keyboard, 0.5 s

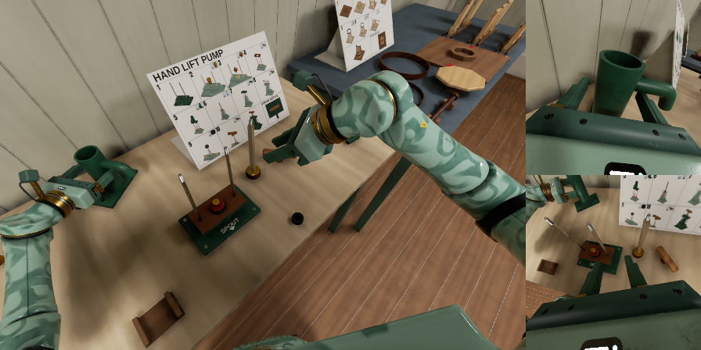R 24 348 339, -65 71 27, 38 0 92, 40. L -449 489 408, 20 17 96, 98 0 -20, 84. Base. Head -12 52. Camera 583, 0 79 62, 100 0 0

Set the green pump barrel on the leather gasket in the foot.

L> x37
